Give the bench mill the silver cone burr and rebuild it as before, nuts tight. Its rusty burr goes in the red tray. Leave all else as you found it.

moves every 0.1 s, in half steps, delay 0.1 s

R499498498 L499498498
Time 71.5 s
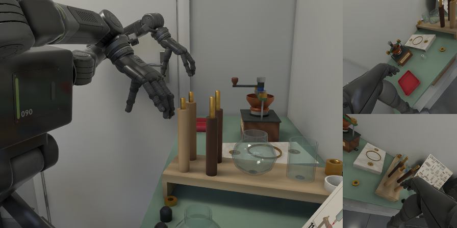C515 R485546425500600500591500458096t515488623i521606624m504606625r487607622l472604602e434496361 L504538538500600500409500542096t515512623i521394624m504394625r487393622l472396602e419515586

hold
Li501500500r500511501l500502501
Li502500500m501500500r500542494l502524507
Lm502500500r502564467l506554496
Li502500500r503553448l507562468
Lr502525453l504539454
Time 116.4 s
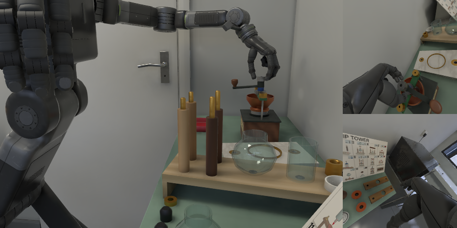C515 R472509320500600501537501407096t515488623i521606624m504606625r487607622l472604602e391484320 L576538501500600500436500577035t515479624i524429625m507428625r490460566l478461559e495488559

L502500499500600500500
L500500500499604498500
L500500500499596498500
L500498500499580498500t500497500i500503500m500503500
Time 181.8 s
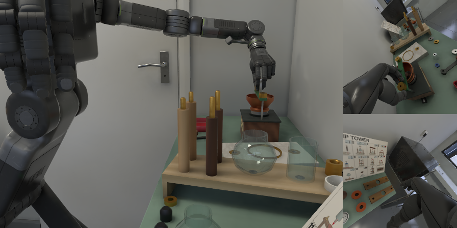C515 R472509320500600501537501407096t515488623i521606624m504606625r487607622l472604602e391483320 L578549516503600495498505600022t515472624i524435625m506436625r490460566l479461560e505492543

Li500504500m500501500
L501500502502484499500t501495499i500501499m500503498
L501500502503460501500t501486497i499504498m499507497r500500497l500500498
L497498504502432499500t502477493i498508497m499510495l501500497
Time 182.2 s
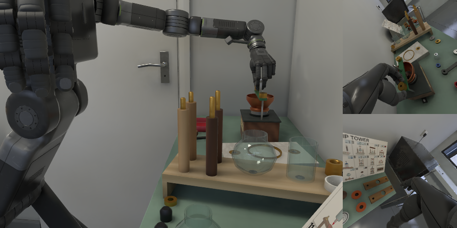C515 R472509319500600501537501407096t515488623i521606624m504606625r487607622l472604602e391483320 L579549516503600497488504599019t515471624i524437625m506438625r490460566l479461559e502492548

L497496504500412500500t502475491i498511496m499512495r500500497e437476601
L496496502499404498500i498512496r500500497l501499497e444448587
L497496499497412499500t502476491i498514495m500513494r500500497e463438557
L497496499499426498500r500500497l500500498
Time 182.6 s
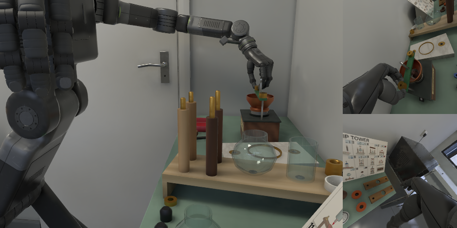C515 R472509320500600500537501407096t515488623i521606624m504606625r487607622l472604602e391484320 L578549516505600500436503577016t515468623i523437625m506438625r490460562l479460556e492485563

L497498499499434498500r500500497l500500498
L497496499500436500500e494456507
L496498497500438500500i498513496r500499497l500499498e505456496
L496498497500438500500
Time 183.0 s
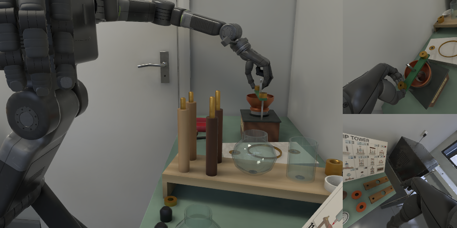C515 R473509320500600500537501407096t515488623i521606624m504606625r487607622l472604602e391484320 L578549516505600501410504544016t515468623i523437625m506438625r491460559l479460553e491477565

L496496497500438500500
L499498498500432500500r499499499l500499499
L499498498503414501500e528496467
L499496498503396501500
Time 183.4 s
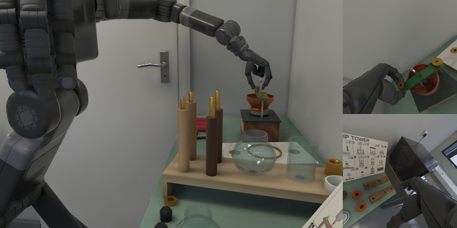C515 R472509320500600500537501407096t515488623i521606624m504606625r487607622l472604602e391483320 L578549516504600502400504501016t514468623i523437625m506438625r490459557l478459552e493476562

L501496497503382501500t503478491r500499499l500499499
L501498497503378501500e561510409
L502496499503374501500
L502496499503374501500
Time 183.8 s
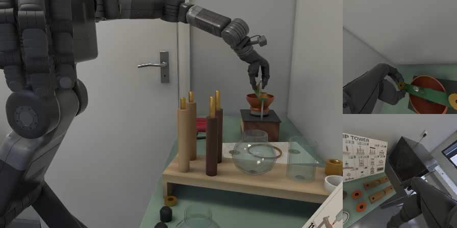C515 R472509320500600500537501407096t515488623i521606624m504606625r487607622l472604602e391483320 L578549516501600504428504431016t515469623i523437625m506438624r490458556l478458551e504477548

L502496499503380501500e548524382
L502496499503386501500
L503496501503398501500
L501498502501410502500t503478492i499511496m499511495r500499500
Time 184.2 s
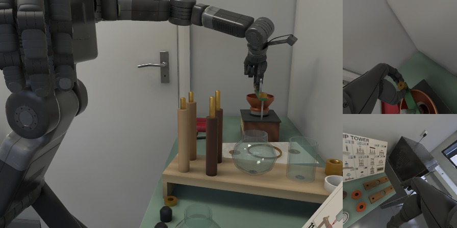C515 R472509320500600500537501407096t515488623i521606624m504606625r487607622l472604602e391483320 L578549516498600504494504400016t514469623i523438625m506439624r490458556l478458551e511483526

L500498500501438502500t501490497i500505498m500505498
L498498501501466502500t501500500i500499500m501500500r500501500
L498498501501486502500t500501500m500499500r500501500
Lt501502500i499498500m500499500
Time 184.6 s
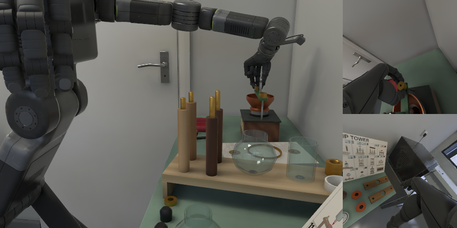C515 R472509319500600501537501407096t515488623i521606624m504606625r487607622l472604602e391483320 L579549516496600504522505403019t514471624i523436625m507437625r490458556l478458551e513487513

Lt500502500i499498500m500498500
Lt501504500i500496500m500497500
Lt501504500i500495500m500494499r500500503l501502502
L499498503500508500500i501497500m500495500r500501503l500501503
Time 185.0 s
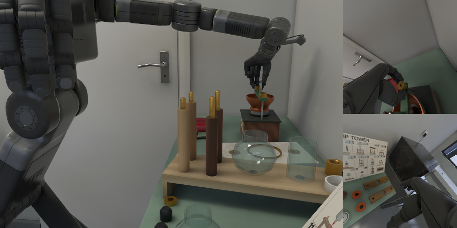C515 R472509320500600501537501407096t515488623i521606624m504606625r487607622l472604602e391483320 L579549515495600504522505403026t515474624i523432625m506433625r490458557l478458551e513487513

L499496503500530500500t500502501r500501507l501502506
L499496503499558498500i501499501l500501503e494470589
L497498504497586499500
L495498503498602501500r500500502l500500502
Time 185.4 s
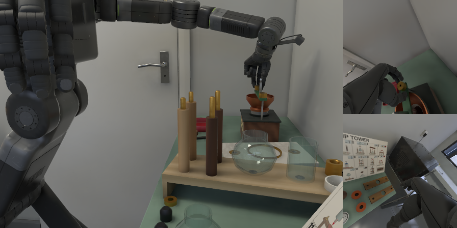C515 R472509319500600501537501407096t515488623i521606624m504606625r487607622l472604602e391483320 L579549516497600505490505401031t515476624i524430626m506430625r490460563l478460556e511482527

L494498501498612501500r500500502e463466617
L495498498500618500500r500500502
L496498500500624500500r500500502l500500502e445476612
L496498502498626501500
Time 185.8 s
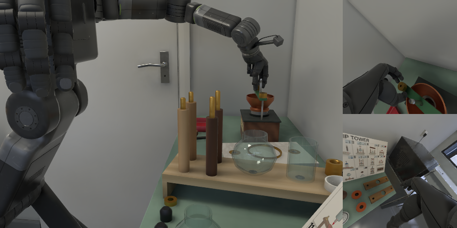C515 R472509320500600501537501407096t515488623i521606624m504606625r487607622l472604602e391484320 L578549516501600506424505435031t515476625i524430626m506430625r490460565l478460558e503477548

L496498502497622499500e441486590
L497500504497618499500l501501501
Re500496500 L499498503497602499500e461484548
L500500504497580499500
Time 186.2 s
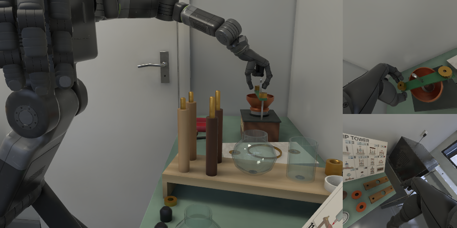C515 R472509320500600501537501407096t515488623i521606624m504606625r487607622l472604602e391483320 L578549516504600504400504505031t515476625i524430626m506430625r490460566l479461560e493475562

L501498502499566498500
L502498504500560500500
L503498501500560500500
L504498503500560500500
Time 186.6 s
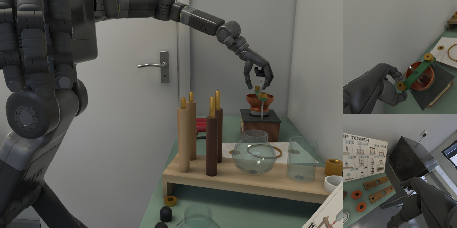C515 R472509320500600501537501407096t515488623i521606624m504606625r487607622l472604602e391483320 L578549516505600501411504545031t515476625i524430626m506430625r490460566l479461560e491475565

L501498502499560498500e495552504
L499498503499560498500
L500500504500568500500e509568482
L502498504500582500500e528570456
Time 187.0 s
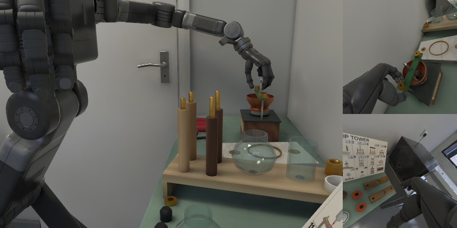C515 R472509320500600500537501407096t515488623i521606624m504606625r487607622l472604602e391484320 L578548516506600499435504576031t515476625i524430626m506430625r490460566l479461560e492485564

L501500502500592500500e546566429
L500502500500590500500
L499500498500580500500t500497500i500504500m500502501
L499498498500552500500t500494500i500507500m500504501
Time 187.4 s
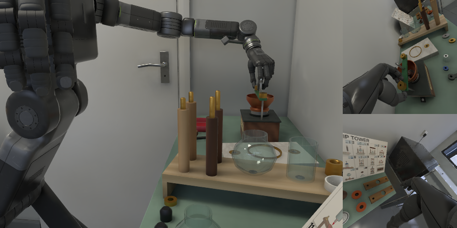C515 R472509320500600500537501407096t515488623i521606624m504606625r487607622l472604602e391483320 L578549516504600496486505599031t515476625i524431626m506430625r490460566l479461560e501493549

L500496500500528500500m500505500
L499496503t500495500i500506500m500506500
Lt500499499i500502499m500501499
Lt501492497i499505498m500504498r500500499l500500499
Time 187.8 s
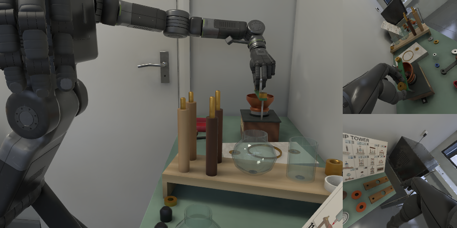C515 R472509320500600501537501407096t515488623i521606624m504606625r487607622l472604602e391483320 L578549516503600495498505600020t515472625i524437626m506436626r490460566l479461560e505493542

L499498503500496500500t502481494i498509496m499507496r500500497l500500497
L499498503502476499500t503473490i498514495m499512495
L499496503502450499500r500500497l501500497
L498496501499424498500i498514495m500511496r500500497l501499497
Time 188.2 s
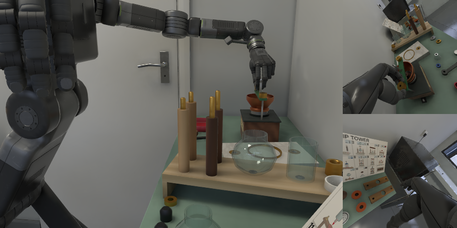C515 R472509320500600501537501407096t515488623i521606624m504606625r487607622l472604602e391483320 L578549516504600497484503599016t515468623i524438625m506437624r490460563l479461557e501493550

L498496501499410498500
L498496501497412499500i497514495r500500497l500500498
L497496499497424499500r500500497l500500498
L499494498497448499500t502477491l500500498e478478528
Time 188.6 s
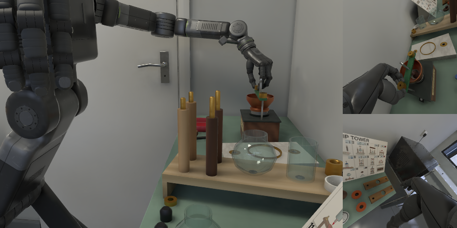C515 R472509320500600501537501407096t515488623i521606624m504606625r487607622l472604602e391483320 L578549516505600499435504576015t515468623i525438625m506437625r491460560l479461554e490492564

L500490500t502478492r500499497l500499498
L501490502
Lt502479493i497513496m500510496l500499499
Lt502480493i497512496r499499499l500499499
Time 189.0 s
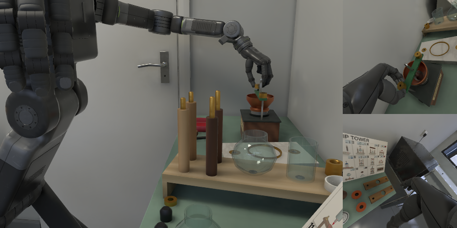C515 R472509320500600501537501407096t515488623i521606624m504606625r487607622l472604602e391483320 L578548516506600499427505568016t515468624i525438625m506437625r491459557l479460552e489490566

Lm499509496
Lt502481493i498511496r499499499l500499499
L498496501t501482494m500508497r500499499
L500490500
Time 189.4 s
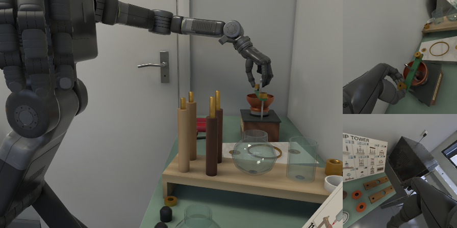C515 R472509320500600501537501407096t515488623i521606624m504606625r487607622l472604602e391483320 L578548516506600499427505568016t515468624i524438625m506437624r490458556l478458551e489490566

L500484500t501481493i497512496m500509496r500499499
L500478500
L498478501
L500484500t502479493
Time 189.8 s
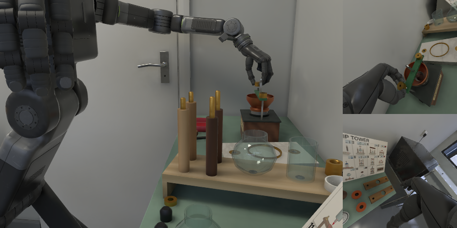C515 R472509320500600501537501407096t515488623i521606624m504606625r487607622l472604602e391483320 L578545516506600499427505568016t515469624i524438625m506438624r490457556l478458551e489489566

Lt502478492
L500498500i498513495
hold
Lt501479492
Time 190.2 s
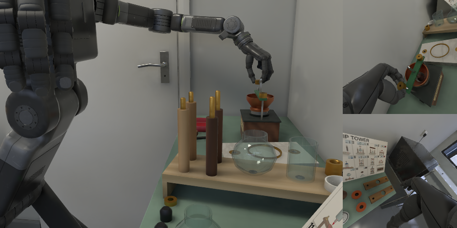C515 R472509320500600501537501407096t515488623i521606624m504606625r487607622l472604602e391483320 L578544516506600499427505568016t515468624i524438625m506438624r490457556l478458551e489488566

L498490501500498500500
L497480504500494500500
L491474513500484500500
L482478528500474500500
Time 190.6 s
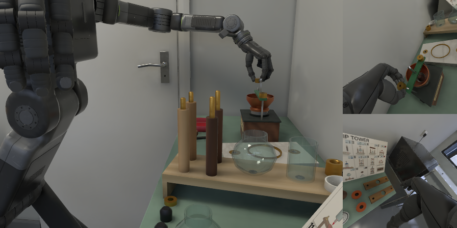C515 R472509320500600501537501407096t515488623i521606624m504606625r487607622l472604602e391483320 L578541517506600499424505565016t515468624i524439625m506437624r490457556l478458551e488487567

L471508547500468500500
L460544561500468500500
L454574571500468500500
L455580572500468500500t502478492m500510496
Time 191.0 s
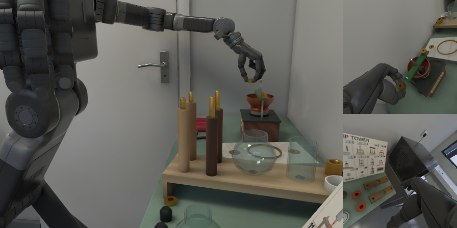C515 R472509320500600501537501407096t515488623i521606624m504606625r487607622l472604602e391483320 L571547527506600501412505548016t515468624i524439625m506437624r490457556l478458551e479487574

L456584572500468500500
L456584570500468500500
L456582570500470500500e464504522
L456582570501470502500
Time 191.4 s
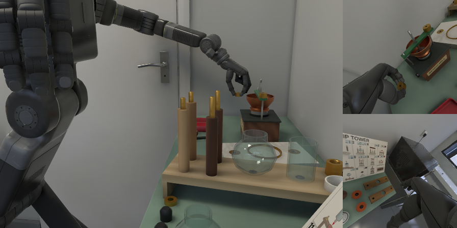C515 R472509320500600500537501407096t515488623i521606624m504606625r487607622l472604602e391483320 L563563540506600502404505529016t515468624i524439625m506438624r490457556l478458551e471489579

L456582572500468500500
L456582570500468500500
L457578567500470500500
L464572559500472500500
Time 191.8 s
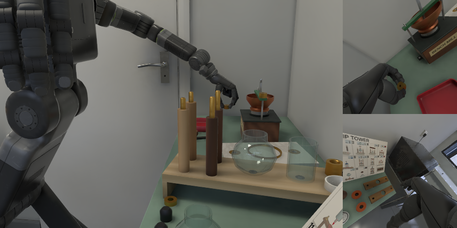C515 R472509320500600500537500407096t515488623i521606624m504606625r487607622l472604602e391483320 L554579554505600503401505509016t515468624i524439625m506438624r490457556l478458551e466492582

L475562541500478500500
L489554519500486500500
L499538503500492500500
L502524499
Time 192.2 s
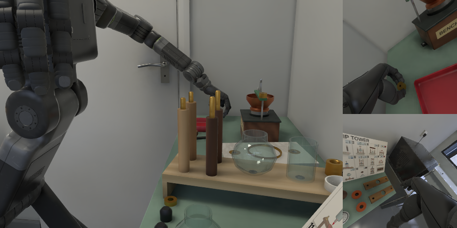C515 R472509320500600500537500407096t515488623i521606624m504606625r487607622l472604602e391483320 L551590559505600503400505498015t515468624i524439625m506438624r490457556l478458551e466497581

L502510499
hold
hold
hold
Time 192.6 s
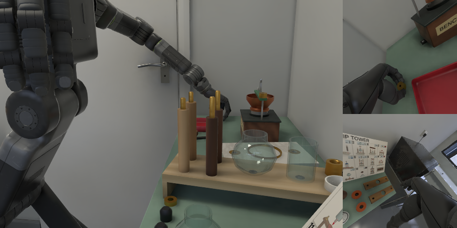C515 R472509320500600500537500407096t515488623i521606624m504606625r487607622l472604602e391483320 L551592559505600503400505498015t515468624i524439625m506438624r490457556l478458551e466498580

hold
hold
L502498499
Lt501479493m500509497
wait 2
Lt501487496i499508498m500506498
L502496499t501498500i500501500m500501500
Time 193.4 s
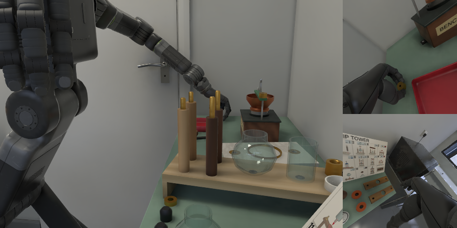C515 R472509320500600500537500407096t515488623i521606624m504606625r487607622l472604602e391483320 L551591559505600503400505498016t514469624i524439625m506437625r490457556l478458551e466498580

Lt500501500i500499500m500499500
Lt500501500i500499500m500498500
Lt500501499i500498499m500498499
Lt500502499i500497499m500497499
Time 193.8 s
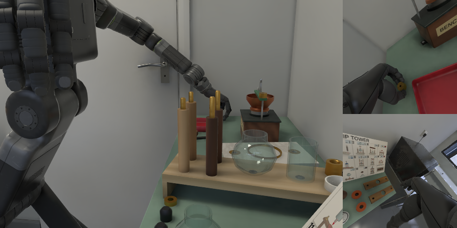C515 R472509320500600500537500407096t515488623i521606624m504606625r487607622l472604602e391483320 L551591559505600503400505498020t514471624i524437625m505435625r490457556l478458551e466497580

Lt500506500i499493500m500494500r500501502l500501502
Lr500501504l500501503
L500498500t501504501m501497501r500503505l501503504
L500496500m501499500r500501506l501502505
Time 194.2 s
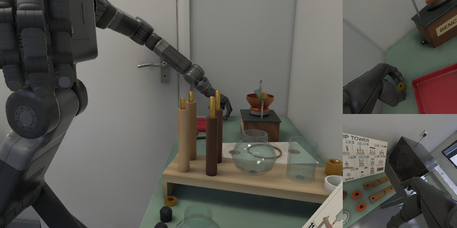C515 R472509320500600500537500407096t515488623i521606624m504606625r487607622l472604602e391483320 L551591559505600503400505498031t514476624i523430625m506430625r490458558l478459553e466497580

Ll500500503
L500490500t500501500i500499500m500499500r500500504l500500503
L500480500l500500503
L500460500500508500500r500500502
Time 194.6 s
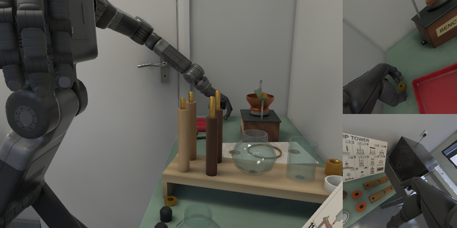C515 R472509320500600500537500407096t515488623i521606624m504606625r487607622l472604602e391483320 L551590559505600503400505498033t515477624i523429625m506429625r490460564l478461557e465496581

L502436499500518500500
L503414496500530500500r500500501
L505400491500536500500
L509398476500540500500
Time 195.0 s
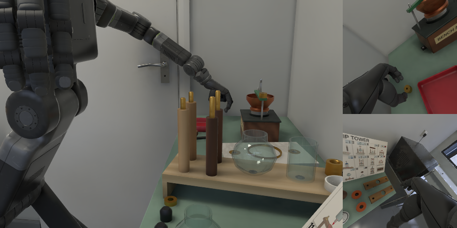C515 R472509320500600500537500407096t515488623i521606624m504606625r487607622l472604602e391483320 L551577559505600503401505511034t515478624i523429625m506429625r490460566l478461559e462488584

L514406456500544500500
L521418432500546500500
L527428416501544502500
L531434406501542502500
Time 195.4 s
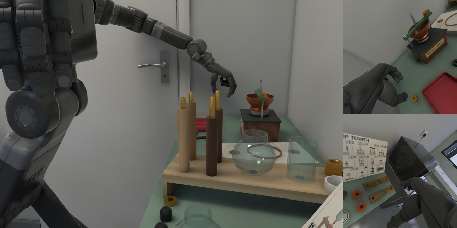C515 R472509320500600500537500407096t515488623i521606624m504606625r487607622l472604602e391483320 L554560550506600501407505538034t515478624i523429625m506429625r490460566l478461559e462485584

L532438400500542500500e551494478
L532438400500544500500e555498472
Re502502499 L532438403500542500500e560496467
L531438401498542501500
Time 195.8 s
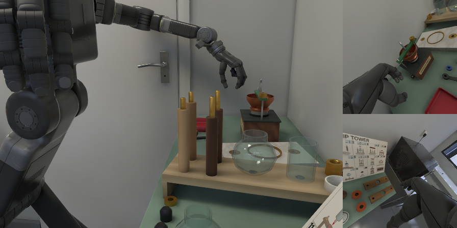C515 R472508320500600500537501407096t515488623i521606624m504606625r487607622l472604602e391483320 L560548531506600500422505562034t515478624i523429625m506429625r490460566l478461559e472484579

L532440403498542501500
L531436401500544500500
L531436401500544500500
L532438403500542500500
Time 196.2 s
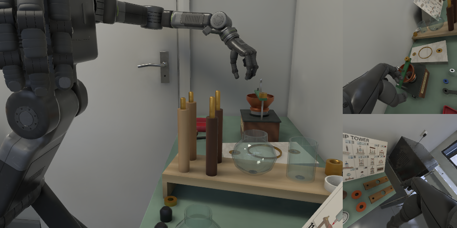C515 R472509320500600500537501407096t515488623i521606624m504606625r487607622l472604602e391484320 L565537513505600499442504581034t515478624i523429625m506429625r490460566l478461559e485484570

L533436402500542500500
L530446408500542500500
L526458415500542500500e562486420
L520490431500542500500
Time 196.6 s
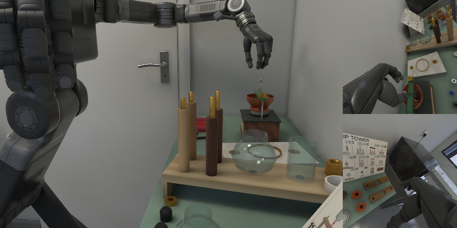C515 R472509320500600500537501407096t515488623i521606624m504606625r487607622l472604602e391484320 L571526495505600497467504594034t515478624i523429625m506429625r490460566l478461559e498483556

L514526451500542500500
L508564474500540500500
L503582492498536501500
L501582502500530500500
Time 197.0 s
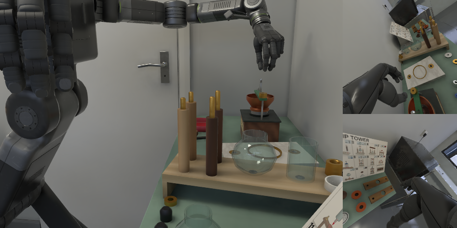C515 R472509319500600501537501407096t515488623i521606624m504606625r487607622l472604602e391483320 L574532485503600496493504600034t515478624i523429625m506429625r490460566l478461559e505487544

L499568503500520500500
L499550503499510498500
L499540503
L499534503
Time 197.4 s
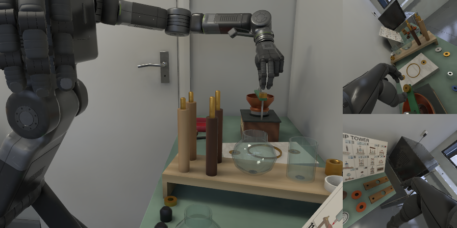C515 R472509320500600501537501407096t515488623i521606624m504606625r487607622l472604602e391483320 L574544485503600495505505600034t515478624i523429625m506429625r490460566l478461559e506493539

L499526503
L499516503
hold
hold
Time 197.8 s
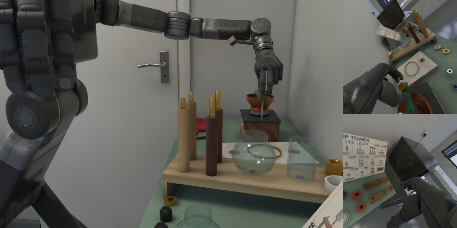C515 R472509320500600501537501407096t515488623i521606624m504606625r487607622l472604602e391483320 L574549486503600495505505600034t515478624i523429625m506429625r490460566l478461559e506495538

hold
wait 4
L497498504e502490504
Le502490504
hold
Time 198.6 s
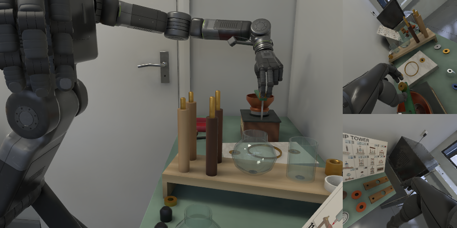C515 R472509320500600501537501407096t515488623i521606624m504606625r487607622l472604602e391483320 L574549486503600495505505600034t515478624i523429625m506429625r490460566l478461559e506493539

hold
hold
L499498503500504500500t500494500i500505500m500505500
Lt500490500i500510500m500510500
L499498503500504500500t501493499i500502500m500503499
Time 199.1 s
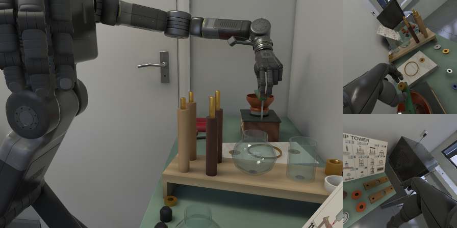C515 R472509320500600501537501407096t515488623i521606624m504606625r487607622l472604602e391483320 L574549486503600495506505600029t515475624i523431625m506431625r490460566l478461559e506493538

Lt500499500i500501500m500501500
Li500504500m500501500
L498498501500496500500t501492498i500506499m500505499r500500499l501500499
L498498501500472500500t502480494i499510497m500510496r500500497l501500497
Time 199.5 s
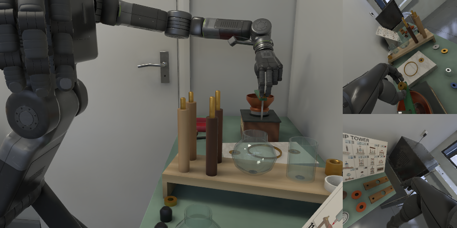C515 R472509320500600501537501407096t515488623i521606624m504606625r487607622l472604602e391483320 L574549486503600495507505600022t515472624i524436626m506435625r490460566l478461559e506493538

L499498503502446499500t502476491i498510496m499511495
L499496503500428500500t502478492m499510496r500500497e465472576
L498496501499422498500t502478492i498511496m499511496r500500497l501499498e474446566
L498496501499418498500t502478492i499512496l501499498e480428551
